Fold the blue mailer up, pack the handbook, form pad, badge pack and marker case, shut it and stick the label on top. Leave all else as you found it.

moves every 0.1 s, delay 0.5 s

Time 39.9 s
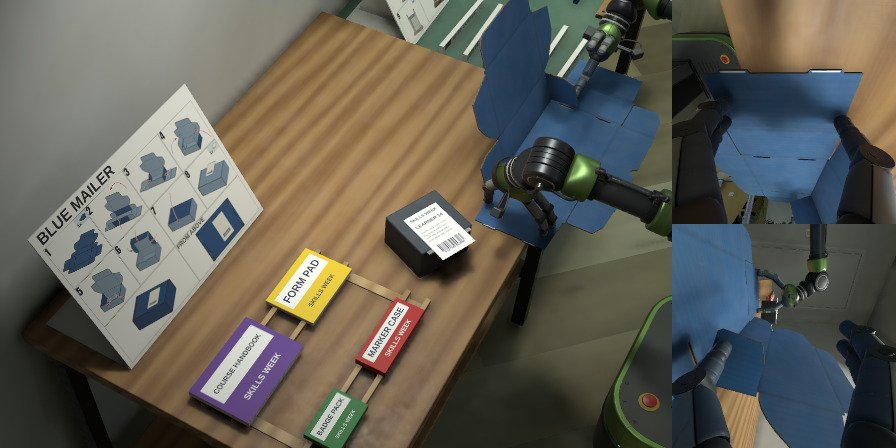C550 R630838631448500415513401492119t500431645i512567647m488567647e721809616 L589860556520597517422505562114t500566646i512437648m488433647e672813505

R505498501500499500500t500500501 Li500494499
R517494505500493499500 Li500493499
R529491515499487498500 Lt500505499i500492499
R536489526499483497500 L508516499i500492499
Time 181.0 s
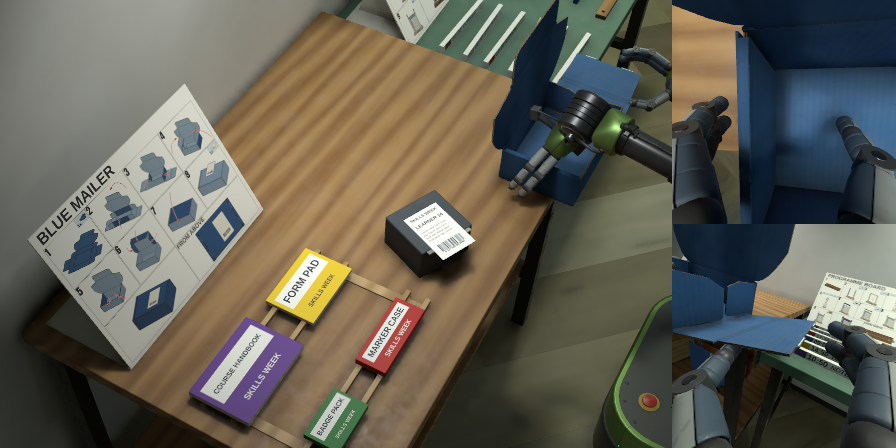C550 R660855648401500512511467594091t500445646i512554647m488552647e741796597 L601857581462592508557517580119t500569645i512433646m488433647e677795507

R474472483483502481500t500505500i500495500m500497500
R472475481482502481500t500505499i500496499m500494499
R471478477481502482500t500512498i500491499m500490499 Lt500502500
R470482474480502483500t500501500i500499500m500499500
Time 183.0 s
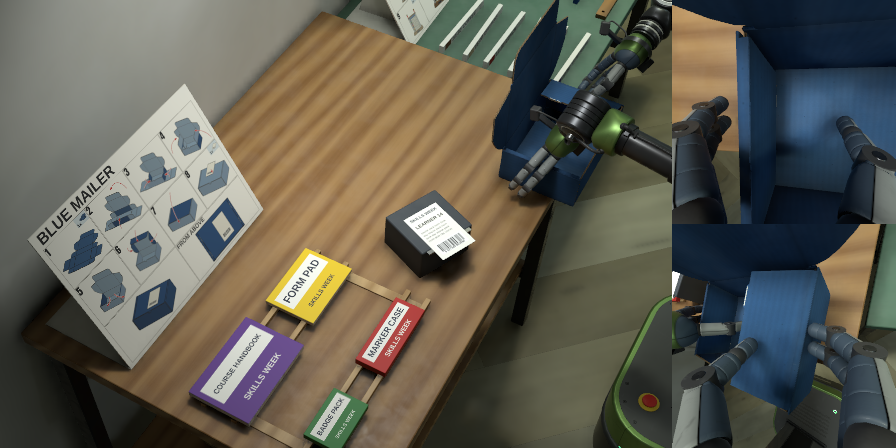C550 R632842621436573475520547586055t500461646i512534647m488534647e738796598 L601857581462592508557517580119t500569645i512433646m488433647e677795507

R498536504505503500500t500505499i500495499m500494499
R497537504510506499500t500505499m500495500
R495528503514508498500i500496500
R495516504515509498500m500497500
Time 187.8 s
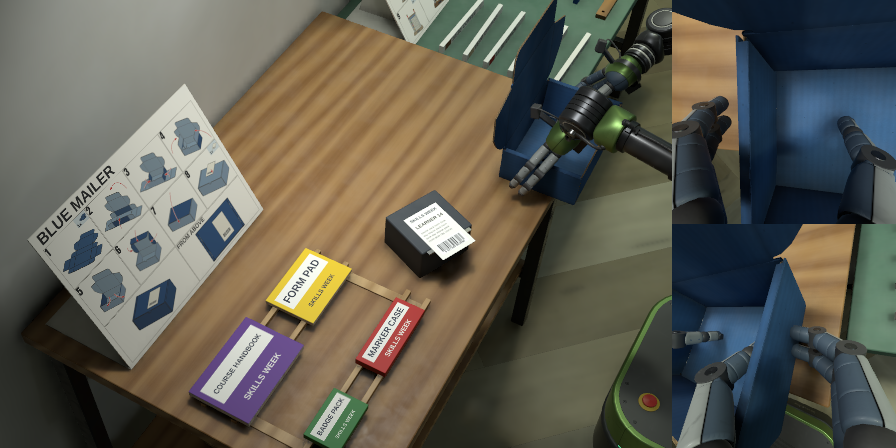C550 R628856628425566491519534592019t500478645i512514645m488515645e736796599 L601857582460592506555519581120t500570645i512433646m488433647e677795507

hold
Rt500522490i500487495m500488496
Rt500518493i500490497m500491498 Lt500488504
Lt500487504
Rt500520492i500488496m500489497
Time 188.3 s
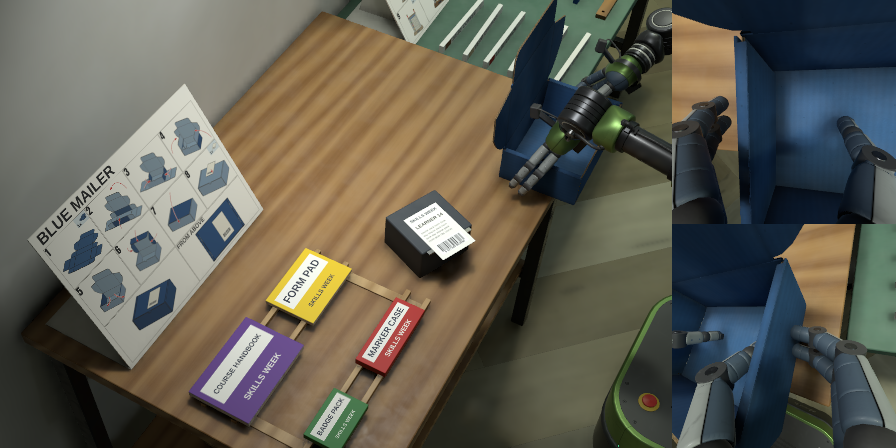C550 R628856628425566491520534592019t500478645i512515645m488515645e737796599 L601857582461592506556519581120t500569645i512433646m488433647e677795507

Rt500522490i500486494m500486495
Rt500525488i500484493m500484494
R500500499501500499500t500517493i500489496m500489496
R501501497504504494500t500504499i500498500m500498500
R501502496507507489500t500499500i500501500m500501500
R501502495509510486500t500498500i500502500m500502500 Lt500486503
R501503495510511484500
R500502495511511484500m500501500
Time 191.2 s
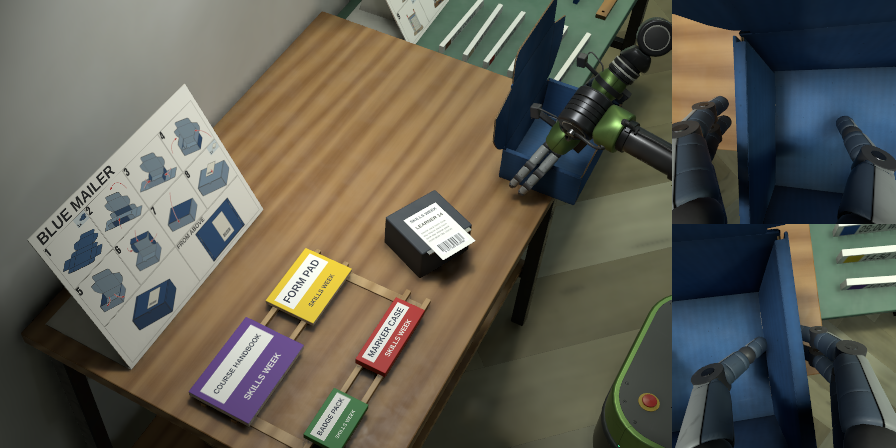C550 R629858626465588532554491584025t500474645i512516646m488516646e739796596 L601857582461592506556519581119t500569645i512433646m488433647e677795507

R501498501487500508500t500512495i500484493m500483493
R501498502486500508500t500513495i500485494 Lt500488503
R501498502486500508500t500515494i500485494m500483493 Lt500489503
R501498502487500507500i500486494
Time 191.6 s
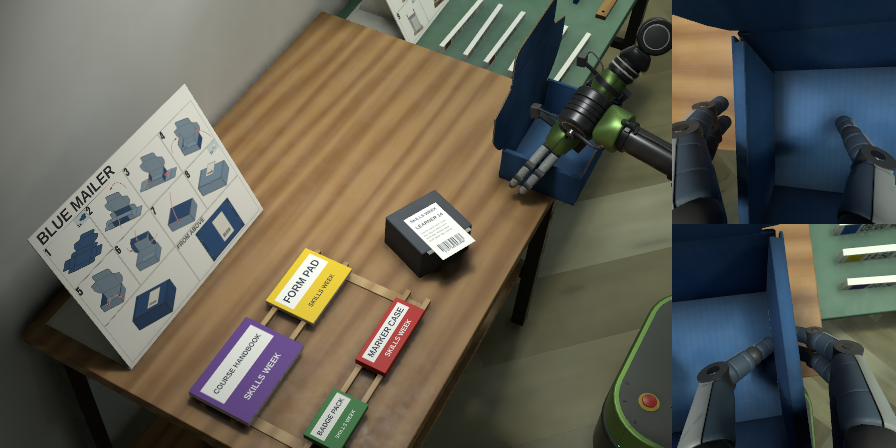C550 R629858627464588530554494584008t500485642i512511644m488511644e739796596 L601857582461592506556518581117t500567646i512433646m488433647e677795507

R501498502490500506500t500517492 Lt500490503
Lt500491503
Rt500519491m500483492
Lt500491502
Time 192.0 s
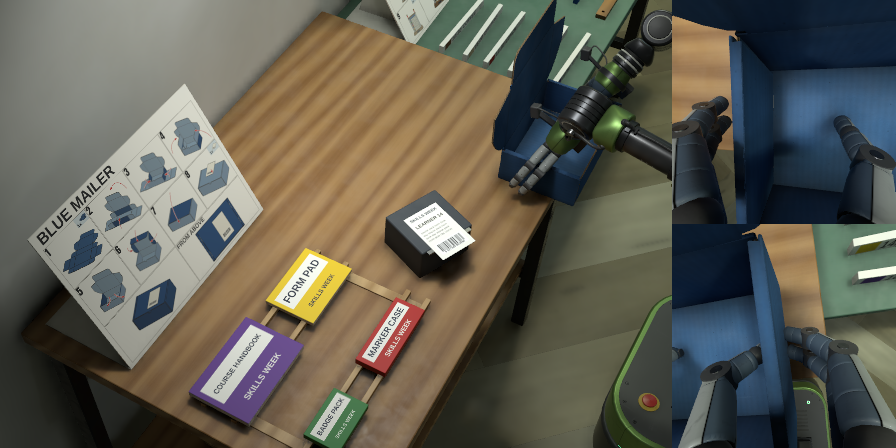C550 R629858627457588518554510584004t500486642i512506644m488508644e740796596 L601857582461592506556519581116t500566646i512433646m488433647e677795507

Lt500491502
hold
Lt500492502
hold
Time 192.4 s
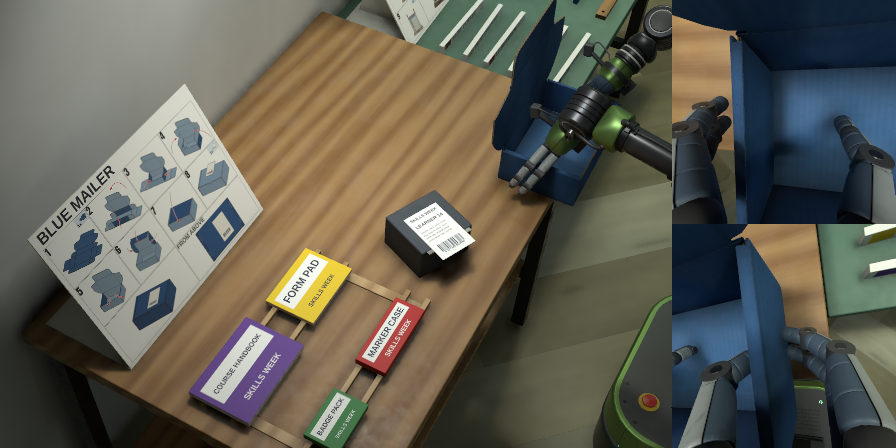C550 R629858627452587509553521582004t500485643i512505644m488508644e740796596 L601856582461592506556518581117t500567646i512433646m488433647e677795507

hold
R499500500503500498500t500517492i500490495m500486494 Lt500493502
R499502499507500496500t500513495i500493497m500489496
R499503499509500495500t500510496i500495498m500491497
R499504499510500494500t500508498i500497499m500493498 Lt500493502
R499505499510500494500t500507498i500497499 Lt500494502
R499505499509500494500t500506499i500498500
R499505499507500495500t500505499m500494498
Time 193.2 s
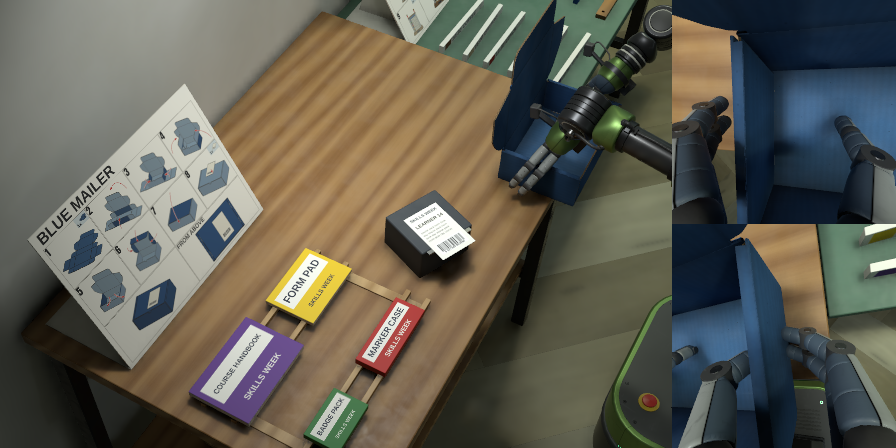C550 R629858627452587509553521583004t500485643i512505644m488508644e739796596 L600857582461592506556519581117t500567646i512433646m488433647e677795507

R500505499505501497500t500504499m500495498 Lt500494502
R500505500503501498500
Rm500496499
R500505500501500499500t500503499 Lt500495502
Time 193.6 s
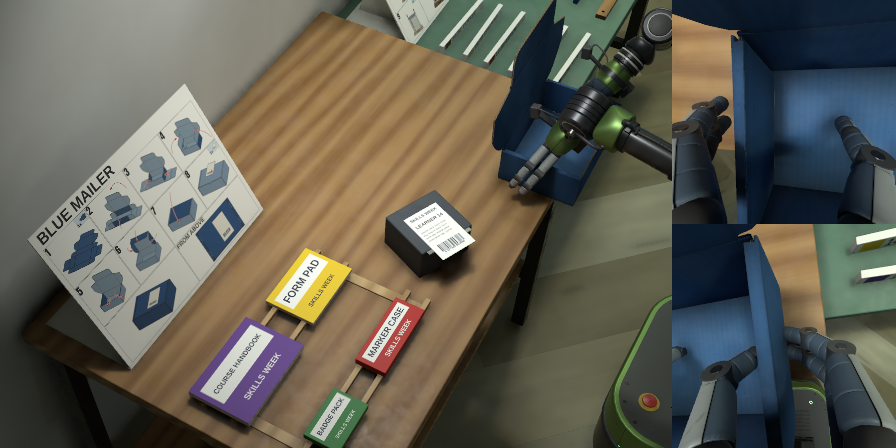C550 R629858627456588518553509584005t500485643i512506644m488508645e739796596 L600857582460592506555519581117t500567646i512433646m488433647e677795507

Ri500498499
Rt500504499i500497499m500495499
hold
hold
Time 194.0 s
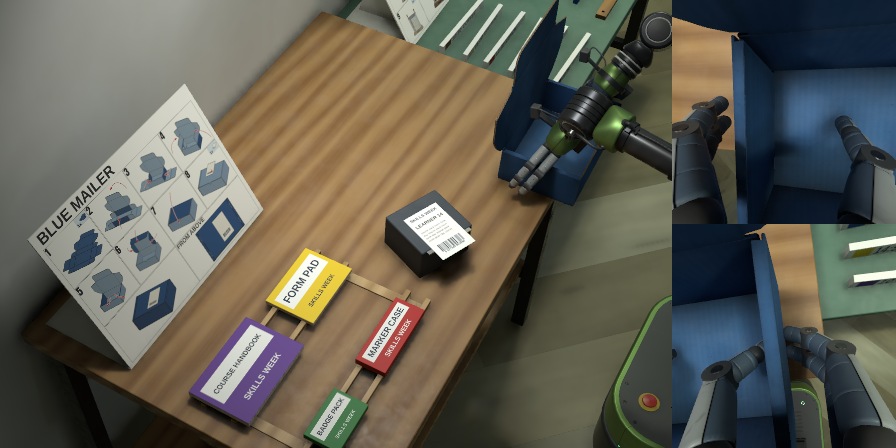C550 R629858627460588524554502584005t500485644i512507645m488507644e739796596 L600857582460592506555519581118t500567646i512433646m488433647e677795507

R500503500t500502499i500498499m500498499 L501500495495499501500
R500501500500500500500t500500499i500499500m500500499 L501488493497498499500t500495501
Rt500498500i500502500m500502500 L501472492499497497500
R500500499t500497500i500503500m500503500 L500456493502496496500t500498500
R500497498502499497500t500496500i500505500m500504500 L500449493504495495500t500503499
R498495497504498496500t500491501i500513501m500512501 L501452493504496495500t500505499
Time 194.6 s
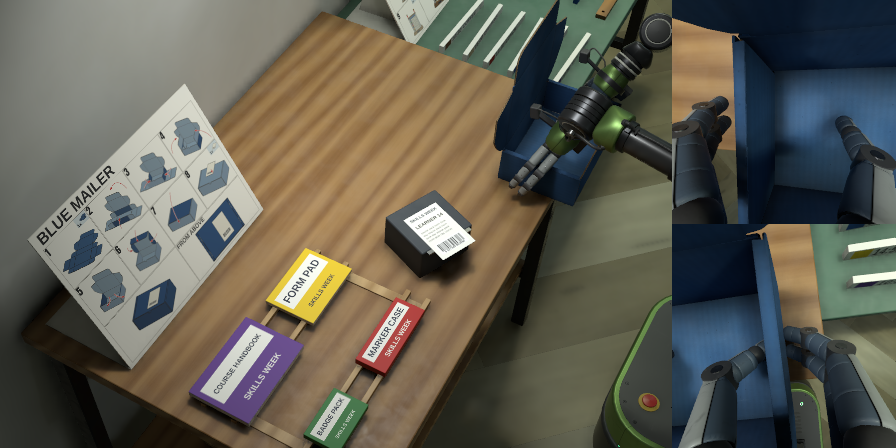C550 R629858627460588525554501584005t500485644i512507645m488507645e739796596 L600857581460592506555519581118t500568646i512433646m488433647e677795507

R497495498504498496500t500483501i500521501m500520501 L501466495503497497500
R498497498502499497500t500476501i500526501m500526501 L500481497
Rt500474501i500528501m500528501
Rt500484500i500521500
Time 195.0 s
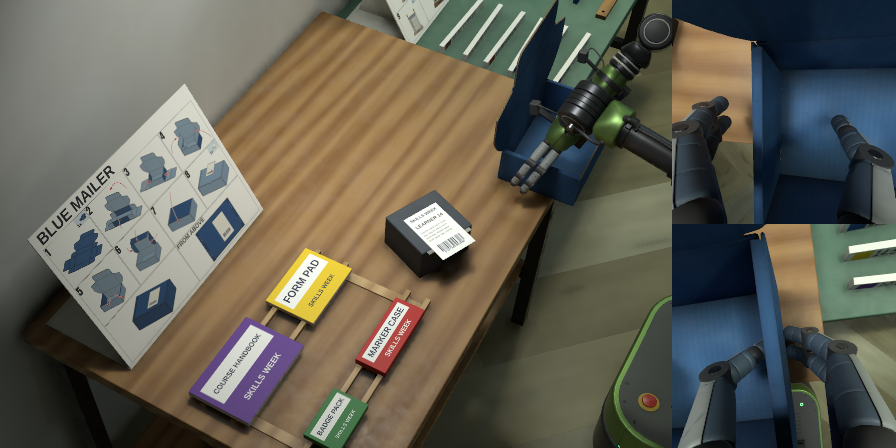C550 R628859628460588525553501584010t500482644i512509645m488510645e739796596 L600849579464593504553517583114t500564647i512433646m488433647e677796506

Rt500493500m500512500
L501499500
Ri500502500
hold
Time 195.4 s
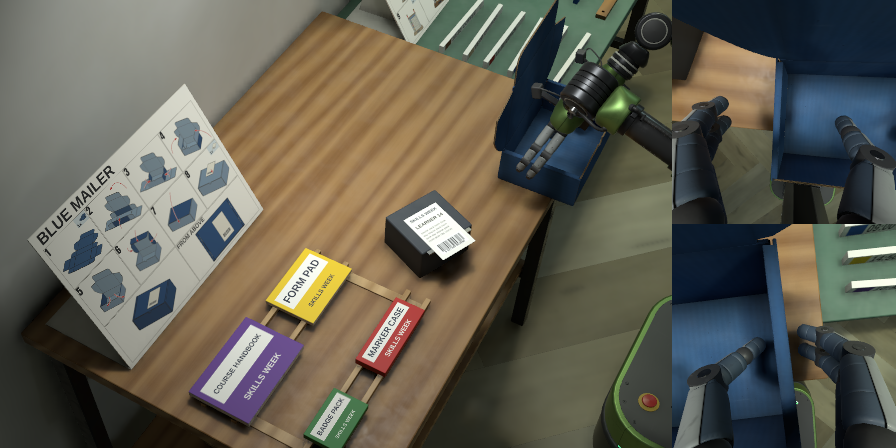C550 R628857627463589527552496585051t500462645i512531646m488531646e738796596 L600838578467594506551512585118t500568646i512433646m488433647e677796506

Rm500501500 L501499500
R501499499 L502498500
hold
hold
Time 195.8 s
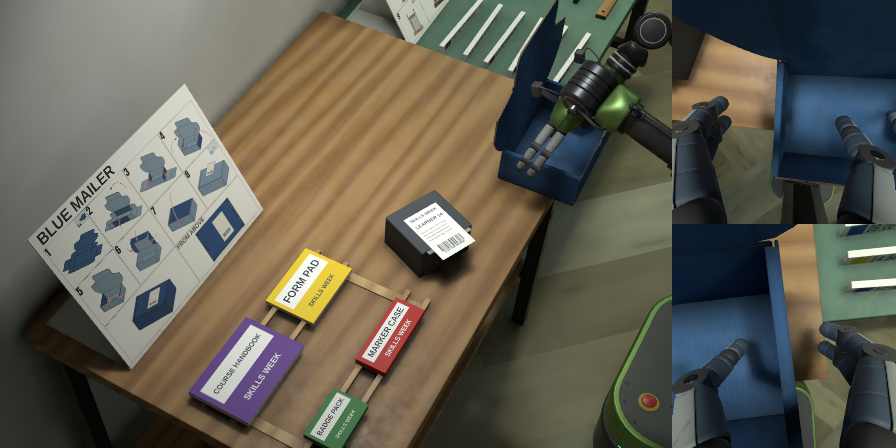C550 R628857627463589527552496585079t500451645i512548646m488547647e737796596 L600838578467594506551512585118t500568646i512433646m488433647e677796506

hold
L501500499
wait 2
R498496499503499497500 L494496489503496495500t500493499i500509500m500509500
R494493498505498495500 L488492479506491489500t500489499i500513500m500512500
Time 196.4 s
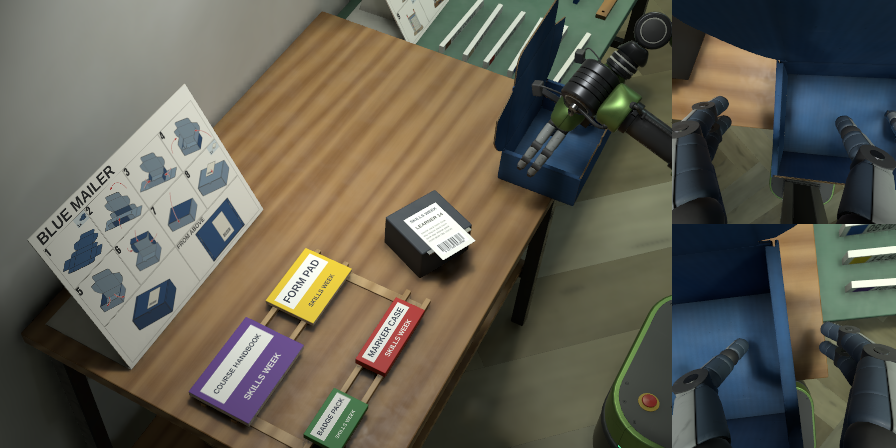C550 R628857627463589527552496585079t500451645i512548646m488547647e738796596 L601838578467594506551512585118t500568646i512433646m488433647e677796506

R491491497507496493500 L482490471509487485500t500489500i500513500m500512500
R489493496508496492500 L480492468510486482500t500488500i500512500m500512500
R491498496507496492500 L479495468510485482500t500487500i500513500m500512500
R493503497506497493500 L480497469510485482500t500488500i500513500m500512500
R496510498 L481498470510485482500t500488500i500512500m500512500
R498513499 L481500470510485482500t500496500i500503500m500503500
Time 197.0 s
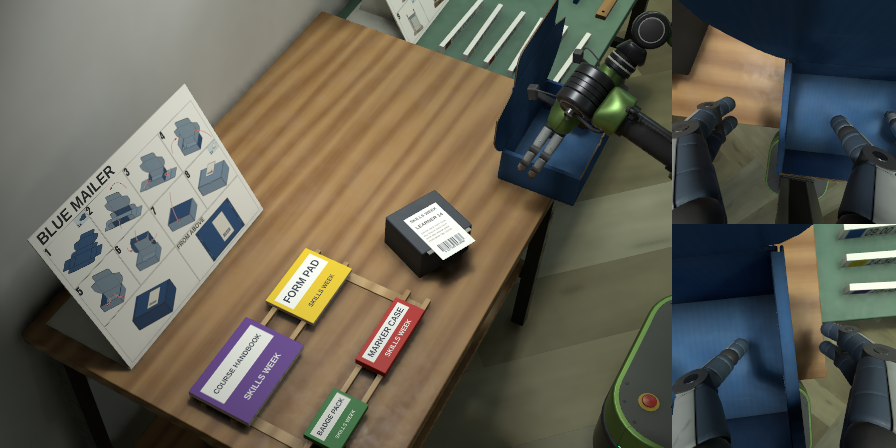C550 R627856627466589529551492586079t500451645i512548646m488547647e737796597 L599836575472596508547506588101t500560645i512442646m488442647e676795506

R500515499 L481500471510485481500t500487499i500509500m500510500
R501514500 L481500472511484481500t500498500i500502500m500502500
R502514501 L479501474511485481500t500488498i500510499m500510499
Rt500497501 L477501478510485482500t500502500i500499500m500499500
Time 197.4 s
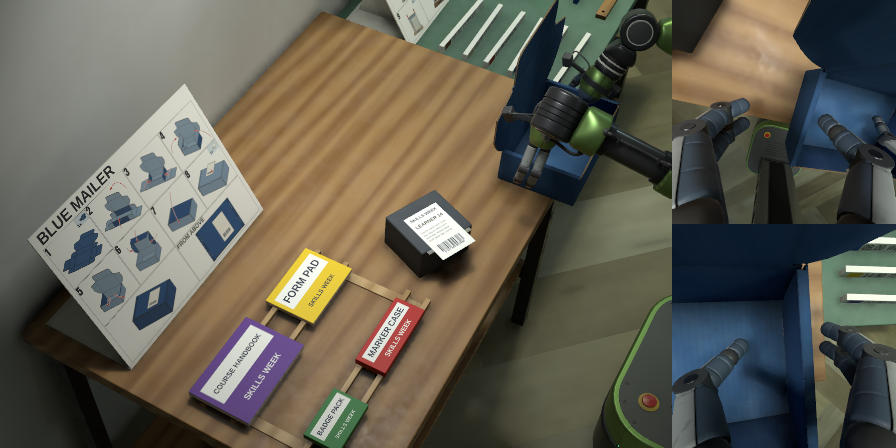C550 R624856626472590534546481587079t500451645i512548646m488547647e731795598 L592835565489598515532489594073t500546645i512457646m488455647e672795506

L473501487510485482500m500499500
R503513502t500495502 L470501497510485482500t500505501
L470500511509486483500
Rt500493502 L472499523508487485500
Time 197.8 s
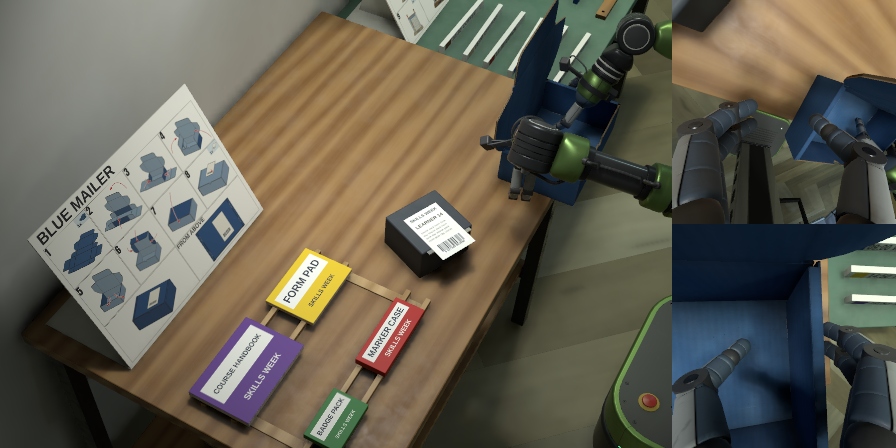C550 R623858625471590534546482587076t500454645i512548646m488547647e730795598 L587835557506596526513473596057t500537645i512463646m488463647e665794506

L482499532506491489500
Rt500492501 L493499536504494493500
Rt500491501 L503499534
L508499529
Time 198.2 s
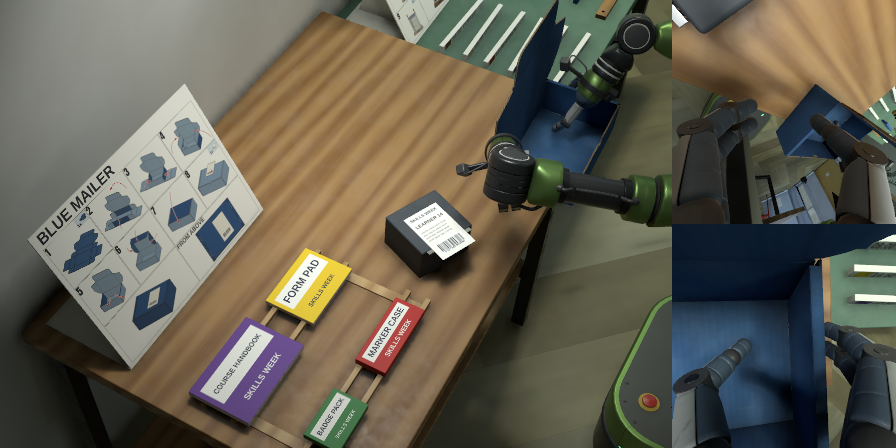C550 R623858625470590532545484588075t500455645i512548646m488547647e730795598 L579835553520590538491463592058t500538645i512463646m488463647e656792505

Rt500490501 L507499520
L504500511
Rt500490500
Rt500490500
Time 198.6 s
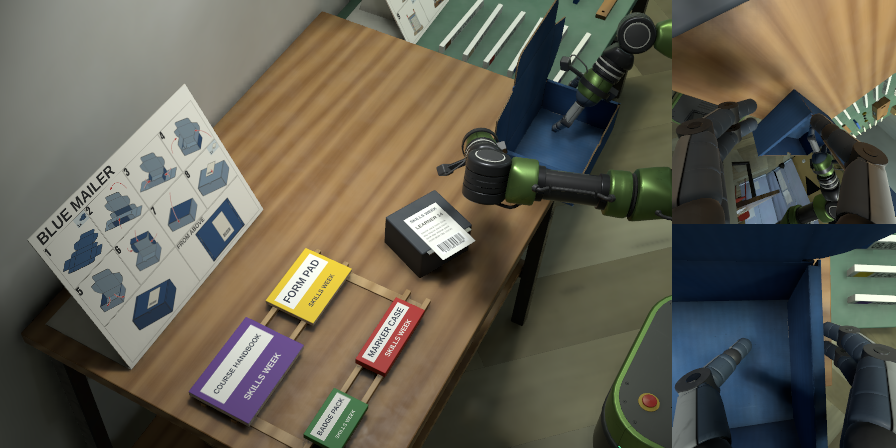C550 R623858625470590532545484588076t500455646i512548646m488547647e730795598 L574835562527585546478459588059t500539645i512463646m488463647e648789507

Rt500489500
hold
Rt500488500
hold
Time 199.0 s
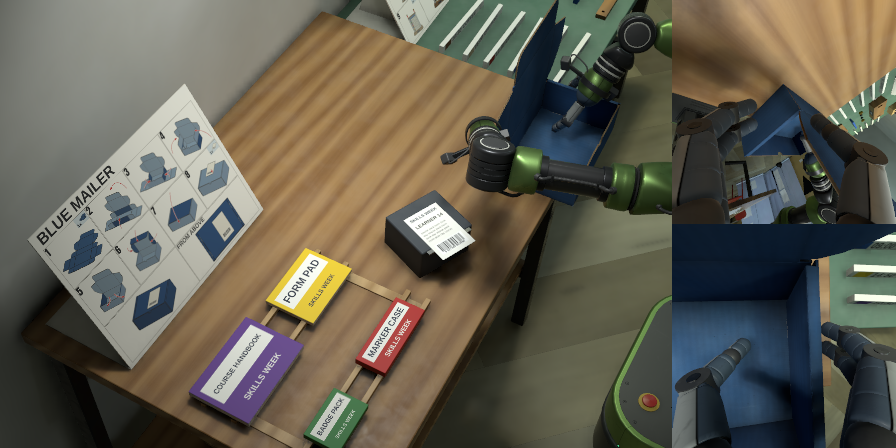C550 R623858625470590532545484588077t500454646i512548646m488547647e730795598 L576835568527584547477459588059t500539645i512463646m488463647e649789509

L498501500
Rt500488500
Rt500487500
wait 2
Rt500486499 L507500496501499502500
L516500492502498503500
L529501489503498504500
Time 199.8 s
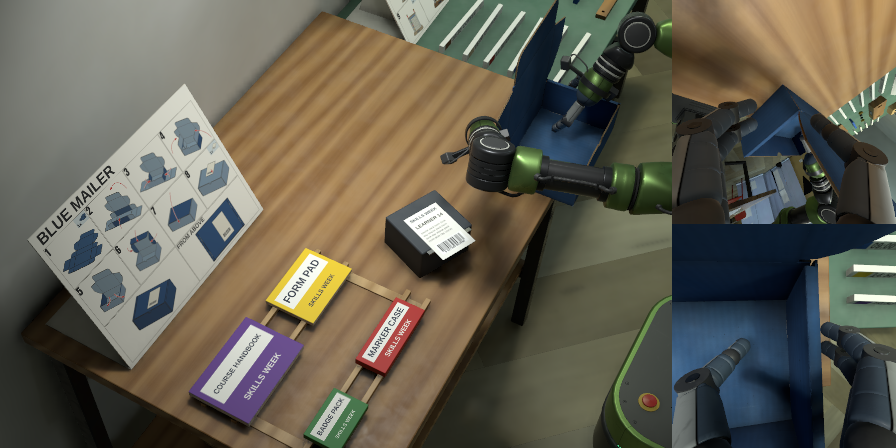C550 R623858625470590532545484588077t500453646i512548646m488547647e730795598 L576835569526584547477459588059t500539645i512463646m488463647e649789509

Rt500486499 L537501490504497504500
L542500497505497504500
L543498507505497505500
Rt500485500 L539496520505497505500
L533494530505498505500
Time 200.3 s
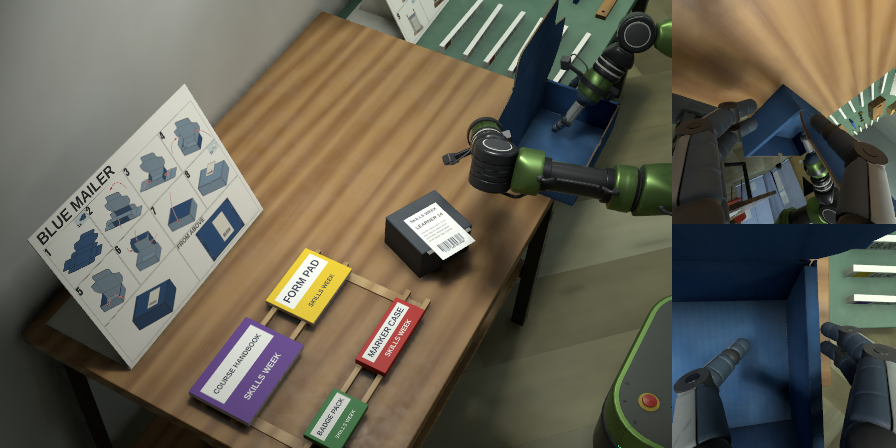C550 R623858626470590532545484588078t500452645i512548646m488547647e730795598 L577835568525584548477458588059t500539645i512463646m488463647e652790508

L521494539505498505500
Rt500485499 L510495543505498505500t500502500
Rt500485499 L498497543505498504500t500503500
L490499539505498504500
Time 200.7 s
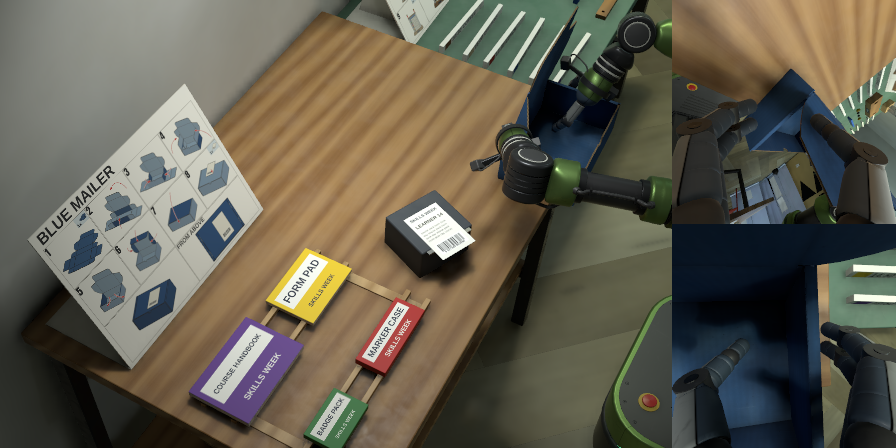C550 R623858626470590532545484588078t500452645i512548646m488547647e730795598 L590835566518583553476452584058t500538645i512463646m488463647e670795504

Rt500485499 L486501531504498503500t500504500
L486502523503499503500
L490502514
Lt500504501
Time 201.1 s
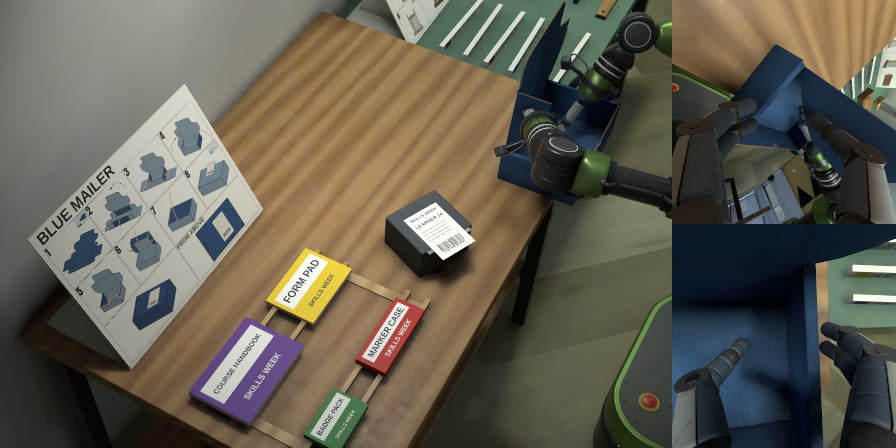C550 R623857626470590532546484588078t500452646i512548646m488547647e730795598 L597833575513582557476447582057t500537645i512463646m488463647e676796504

L497501503
Rt500490499
Rt500492499 Lt500501500
Rt500494500
